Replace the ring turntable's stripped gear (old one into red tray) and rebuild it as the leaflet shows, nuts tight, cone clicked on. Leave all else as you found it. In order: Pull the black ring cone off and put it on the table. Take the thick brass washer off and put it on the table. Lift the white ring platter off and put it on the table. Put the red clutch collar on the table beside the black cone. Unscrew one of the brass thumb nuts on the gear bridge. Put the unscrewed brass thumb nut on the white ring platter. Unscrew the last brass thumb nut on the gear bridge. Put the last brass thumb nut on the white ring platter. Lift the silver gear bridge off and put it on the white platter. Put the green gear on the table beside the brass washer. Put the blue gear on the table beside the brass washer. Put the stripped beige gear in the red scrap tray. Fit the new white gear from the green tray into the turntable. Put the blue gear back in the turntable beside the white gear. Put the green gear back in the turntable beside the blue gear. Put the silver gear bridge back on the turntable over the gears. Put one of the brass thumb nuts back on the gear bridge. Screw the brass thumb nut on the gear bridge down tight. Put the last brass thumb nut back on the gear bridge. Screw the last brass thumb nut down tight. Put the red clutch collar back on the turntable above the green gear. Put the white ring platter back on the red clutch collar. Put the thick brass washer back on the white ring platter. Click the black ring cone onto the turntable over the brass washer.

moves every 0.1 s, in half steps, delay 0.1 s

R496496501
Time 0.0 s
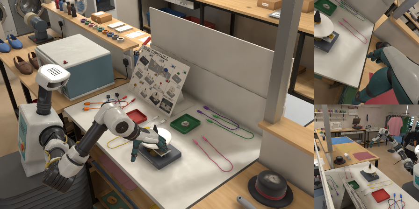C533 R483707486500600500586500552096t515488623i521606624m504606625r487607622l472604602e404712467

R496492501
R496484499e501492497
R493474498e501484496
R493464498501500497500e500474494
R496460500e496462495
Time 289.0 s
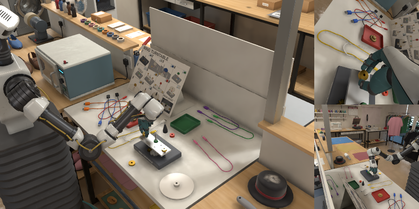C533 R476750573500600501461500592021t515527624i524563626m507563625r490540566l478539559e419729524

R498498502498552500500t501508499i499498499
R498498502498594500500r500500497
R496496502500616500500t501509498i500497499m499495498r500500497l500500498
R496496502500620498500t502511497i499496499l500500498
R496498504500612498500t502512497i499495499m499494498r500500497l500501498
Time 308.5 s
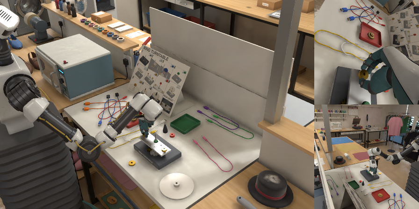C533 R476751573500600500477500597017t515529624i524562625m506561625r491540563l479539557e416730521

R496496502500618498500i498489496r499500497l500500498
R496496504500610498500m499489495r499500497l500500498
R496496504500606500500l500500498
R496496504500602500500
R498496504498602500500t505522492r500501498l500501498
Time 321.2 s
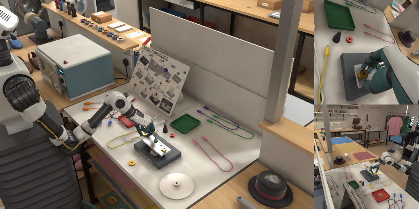C533 R476751573500600500600500500022t509529624i524568625m506564624r491540557l478542551e387744551

R499498508502486500500i500499500m500501499
R498498502500474500500
R498496498500446500500
R498496498500420500500t504500500i499495500m500503501r499500509l501497508
R498496498500408500500
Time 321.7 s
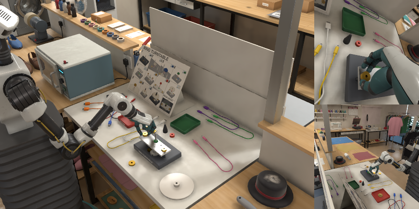C533 R476751574500600500596500529024t513527624i524567625m506565624r491540557l478542551e389745545

R498496500500414500500t501500500i500495500
R498496500502448500500t499500500i500495500m500501501
R500496502502480500500t499500500i500495500m500501501r500500501
R498496504i500495500
Ri500494500
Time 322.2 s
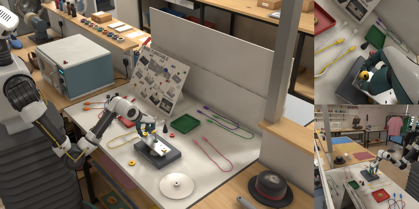C533 R476751574500600500571500570023t515526624i524559626m506568625r490540566l479539559e398743527

Ri500494500
R500498500500524500500i500494500
R500498500500562500500t500506499i499497498m500497499
R498498502500588500500t501512497i498495497m500494498r500500497l500500498
R498498502498596500500t502517496i498494497m500492498l501500497
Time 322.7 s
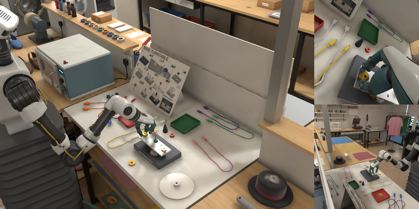C533 R476751574499600501592500540018t514527624i524555625m506566625r490540565l479539559e392745538

R500496500498598500500t502517496i498493497m500494498r500500497
R500496498498596500500t502516496i498492497m499494498r500500497l501501497
R500496496496572498500t504517495m499492497
R500496496496538498500t506518494i498494497m499490496r500500497l500500498
Rt502516495i498493498m499486495r500501497l500500498
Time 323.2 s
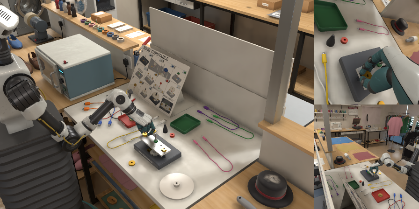C533 R476751575500600501597500475007t516535623i523549623m506565625r490540561l479540555e387743557

Rt500515495i499495499m499486495l500500498
Rr500501497l500501498
R496496500500500500500t500517494i499495499m499485495l500501498
Rt499518494m499485494r500501498
Rt500517494i499493497l500501499
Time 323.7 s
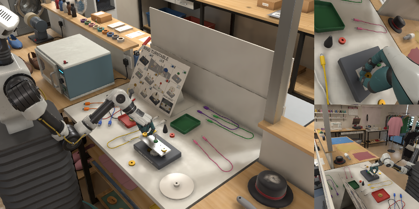C533 R476751575500600501596500473005t516535623i522546624m506564625r490541557l478540552e387742558

hold
Rt500518493i498494497m499484493r500501499
hold
R496498496t500512496i499497499m500489496
R497498492498498500500t500503499i500499499m500497499
R495498488t500499500i501501500m500502500r500499500
R493498485496496502500t500497500i501504500m500504500
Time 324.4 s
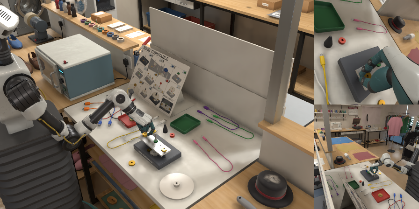C533 R476751575501600501596500473007t516533624i522545623m506566626r490542556l478541551e386743558

R493498483t499494500i502509501m500506500r500499501l500500501
R497500486498496502500t499489500i503521501m500508499r500499502l500500503
R498496498500500500500t499492500i501524501r500499506l500499503
R500496500t499497501i502531503m500500499r500499504l501498505
Ri499522502m500495500l500499503
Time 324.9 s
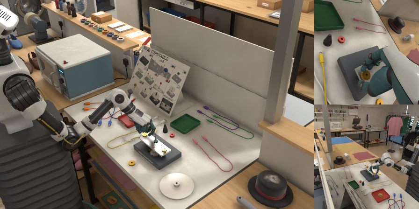C533 R475750574500600500597500474031t515524624i525564623m506575625r490540560l478541554e387743557

Ri499503501r500501504l500500503
Rt500501500i499493501l500500502
hold
Rt500498500i500498501m500502501r500500502l501500501
Rm500502500l501500501
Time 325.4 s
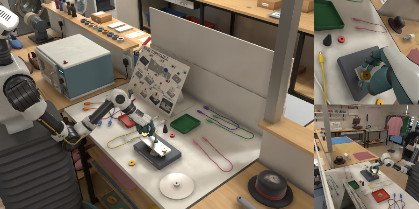C533 R475750574500600500597500474030t515525625i524570625m506569625r490541565l478540558e386743558

R498496500
Rl500499501
R498494502
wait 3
R498498496t500502500i500498500m500498500
R497498492t500506500i500494500m500495500
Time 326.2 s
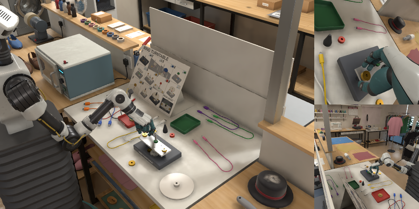C533 R475750574500600500597500474033t515523625i524571626m506571625r490541566l479539560e387743557

R497498492i500494500
Rt500506500i500494500m500495500
R498498500t500505500i500494500m500495500
R498498502t500500499i500494500m500495500
Rt500502499i500498499m500499499
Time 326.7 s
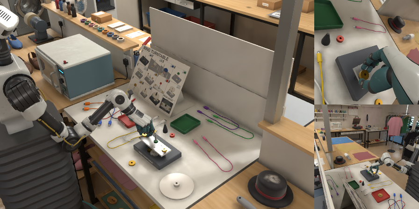C533 R475750573500600500597500474021t515529625i524564626m506565625r490541566l479539560e387743556

Rt501508498i499497499m500498499r500500499l500500499
Rt501515497i499495498m500496498r500500497l501500497
Rt502521494i498491497m500492497
Rt502523492i498489496m500490496r499500497l501501497
Rt503523492i498488496m500488496r499500497l501501497
Rt502516495i499492497m500491497
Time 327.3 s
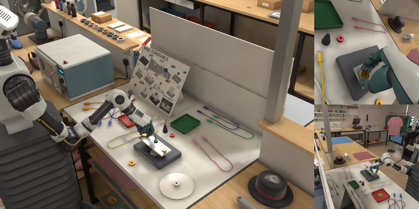C533 R475751573500600500597500474017t515531624i524562625m506565625r490541562l479539556e387743556

Rr500500497l500500498
Rl500500498
Ri498492498r500501497l500500498
Rt501513497i499494499m500494498
Rt500504499i500498499m500498499r500500501l500500501
R498498502500498500500t500499500i500501500m500501500
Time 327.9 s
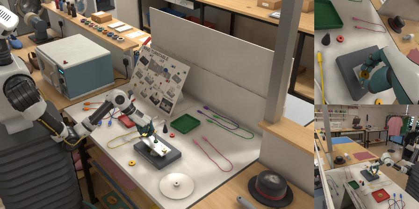C533 R475750573500600500597500474018t515530625i524562626m507565625r490541558l479540553e387743556

R498498502500496500500t500497500i500503500m500503500
R498498502500492500500t500495500i500505500m500505500
R498498502500486500500
R498496500500476500500i500504500m500502500r500500501
R498496500500452498500m500499500r500500502l501499502
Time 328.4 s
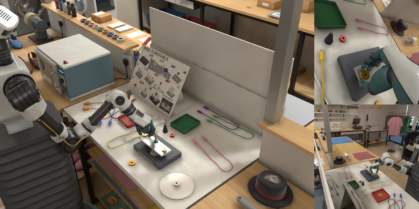C533 R475751573500600500599500485029t515525625i525567625m507570625r490541560l478540554e387744554

R498496500500430498500m500499500l500499504
R496496500500418500500i499501500r500500502
R496496500500412500500t500506500i499494500m500495500r500500505l500500504
R496498502500414500500i499495500
R498496502502418500500t500506500i500494500m500495500
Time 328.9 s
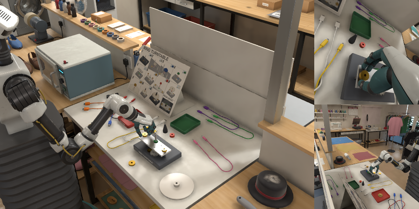C533 R475751572500600499585500552023t515527625i524564626m507565625r490540565l478539559e394745533

R498496502502448500500t500500499i500494500m500495500
R498496502502478500500m499500500
Ri500494500
Rt500507499i500498499m500497499
Rt501516496i499495497m500492497r500500497l501501498
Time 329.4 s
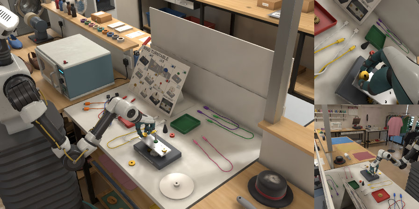C533 R475751573500600500571500571019t515527624i524558626m506564625r490541566l478539560e398743524

R498496500500522500500t502514497i499497498m500494498
R500496500500558500500t502513497i499496499m500494498r500500497l501500497
R500496502500586500500t502515496i499495498m500493497r500500497l501500497
R500496502498598500500t504517495i498494498m500491496r500500497
R500496502498586500500t507519495i498493498m499489496r500500497l500500498
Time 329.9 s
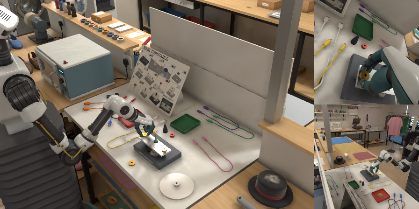C533 R475751573500600501594500535017t510529624i524558625m507564626r490541562l479539556e392745535

R500498500500472500500t510520494i498494498m499488495r500500497l500500498
Rt505518494m499486494l500500498
Rr500501497l500501498
Rt499518494i499495498m500488495l500501498
R498496500t497517495
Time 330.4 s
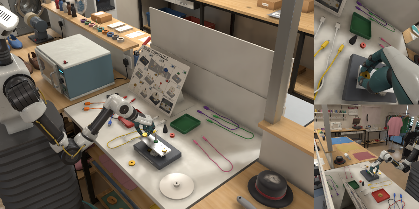C533 R475751573499600502592500538013t520532624i523557625m506563625r490541558l479540553e391745537

Rt498510497i499496499m500493497
R498496498496498498500t500502500i500499500m500498500r500500501l500500501
R498494498t501498500i500502500m500501500
Rt500496500i500504500m500503500
Rt499492500i500511500m500507499r500499501l500499501
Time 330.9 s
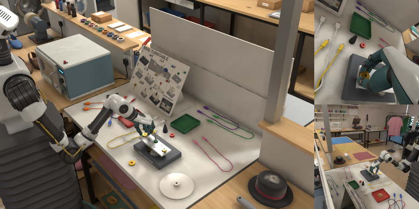C533 R475750573500600500592500538016t520530624i524558625m506565626r490541558l478541553e391745538

Rt497491500i500513500m500508499r500500503l501498503
Rt496496500i499511500m500504500r500500504
Ri500504500r500500503l501499503
R500482504t498501500l500500502
R506464506500498500500i500498500m500499500r499500502l500500502
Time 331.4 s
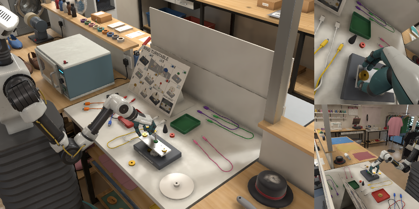C533 R475750573500600500592500539033t516523624i524572625m506571625r491541562l479538556e391745538

R533460522500488500500t499500500
R563472539498478500500r500500502l500500502
R585484550500468500500r500500502
R590494554500460500500r500500502
R589508552500458498500
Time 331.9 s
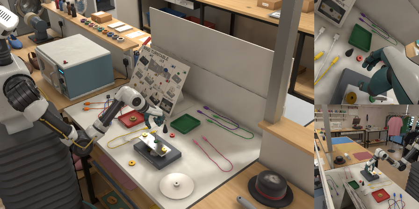C533 R489744581500600499584501554032t515523624i524570625m506570625r490540565l479538559e405738543

R585522550502456498500
R569546541502460498500
R552566530502464498500
R529572518500474498500
R511560509500484498500
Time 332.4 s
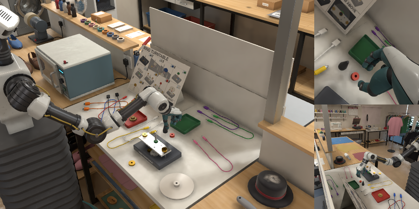C533 R508757592500600499559501581032t515523624i524570625m506570625r490541566l479539559e421724548

R500536504502492498500
hold
R496498500500500498500
hold
hold
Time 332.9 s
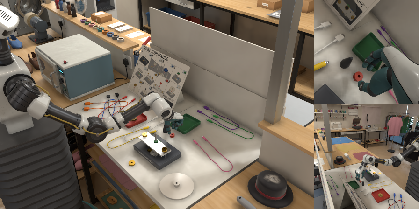C533 R509762592501600500556500583032t515523624i524570625m506570625r490541566l479539559e421724548

R498514502
R498528502t500504500i500497500m500495500
R496532502
R496522500t500504500i500496500m500495500
R498512500t500504500i500496500m500495500
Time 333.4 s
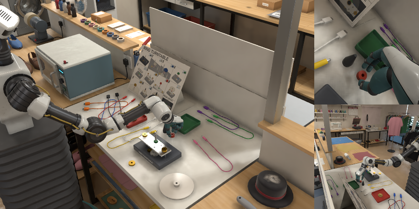C533 R509767592500600500556500583025t515526624i524567625m506566625r490541566l479539559e421725549

R498504500m500495500
Rt500501500i500496500m500495500
Rt500499500i500496500m500500499
Rm500501499
Rt500503499i500501500m500498499
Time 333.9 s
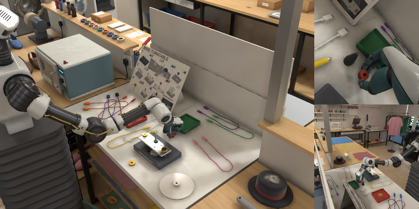C533 R509769592501600500556500583021t515526624i524562625m506563625r490541566l479539559e421725549

Rt500508498i500500499m500495499r500500499l500501499
R498484500t500507499r500500497l501501498
R498462502t500507499i500498500l501500497
R498434500500502500500t500507499i499497500m500495499r500500497l501500497
R494408498500506500500t500508498m500494498r500500497
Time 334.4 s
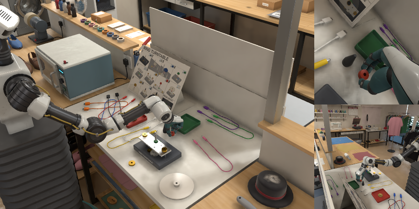C533 R509764592501600500556500583020t515528624i524563625m507563626r490540563l479539557e421725548

R491394491500510500500t500509498i499496499l500500498
R485392485500514500500r500500497l500501498
R478396470500514500500t501511497m499493497l500501498
R469408456500514502500t501512497i500495499m499492497r500501497l500501498
R458430437500516502500l500501498
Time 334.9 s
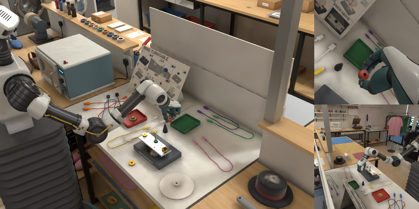C533 R505739587501600500564499577019t515529624i523562625m506562626r490540559l479540553e422724547

R449456422500516502500r500501498
R444480412500514500500r500501498l500501499
R440496410500512500500
R447508424498510502500
R462518447
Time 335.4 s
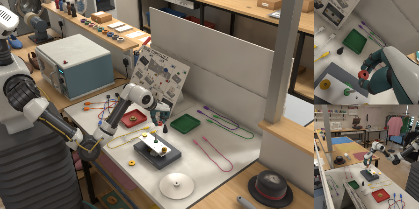C533 R493732566502600500574499567018t516529624i524562625m506562626r490542556l478541551e418730524

R478520472500502502500
Rt500508498i499498499m500494498r499501500
hold
hold
hold
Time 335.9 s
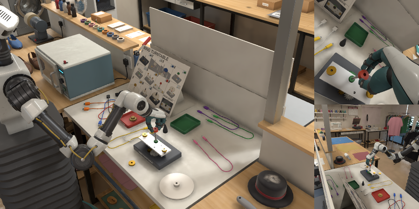C533 R489735561501600500575500566019t515528624i524562625m506562626r489543556l478542551e414731511

hold
R496498500
R494500502
R494504502
R496508502
R498508502
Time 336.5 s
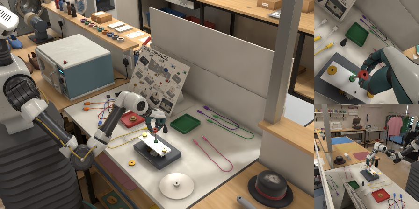C533 R489736561500600500575500566019t515528624i524562625m506562626r489543556l478542551e413731511

R498508502
R498508502
R498508502
R498508502
R498508502
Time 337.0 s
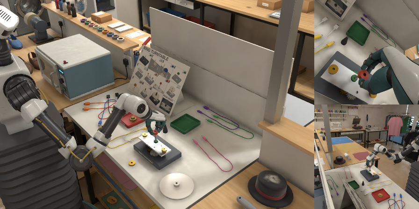C533 R489739561500600500575500566019t515528624i524562625m506562626r489543556l478542551e412732511

R498508500
R496508500
R496508500
R496508502
R498508502i500496499m500493497
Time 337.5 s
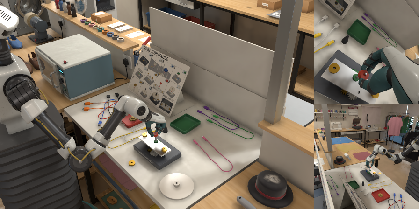C533 R489742561501600500575500566019t516528624i524563625m506562626r489543556l478542551e410733511

R498508502t500509498
R496506500
R496506500i499497499
R498508500t500510498m499492497
R496508502t500511497i499496499m499492496
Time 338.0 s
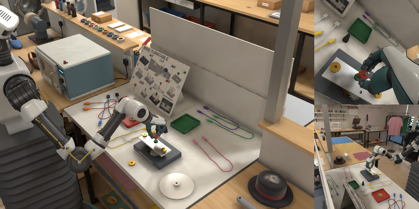C533 R489744561501600500575500566019t515528624i524562625m507562626r489543556l478542551e409734511

R496508502
R498508500
R498508500
R498506502
R496508502
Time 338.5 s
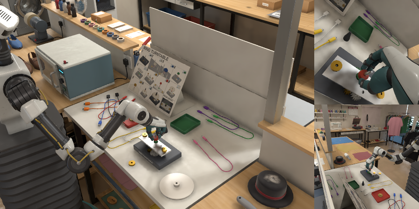C533 R489747561500600500575500566018t515529624i524562625m506562625r489543556l478542551e408735511

R496508500
hold
hold
hold
Rt500505499i500498500m500496499
R498494502t500499500i500499500m500499500
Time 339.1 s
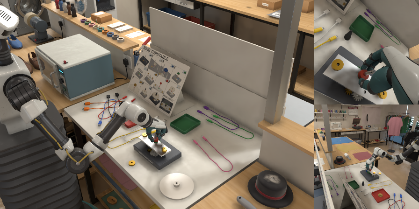C533 R489749561500600500575500566019t515529624i524562625m506562625r489543556l478542551e407735511

Rt500498500i500502500m500502500
Rt500496500i500504500m500504500
Rt500495500i500508500m500508500r500499502l500499501
Rt500496500m500507500r500499504l500499504
Rt500499500i500504500m500504500r500499503l500499503
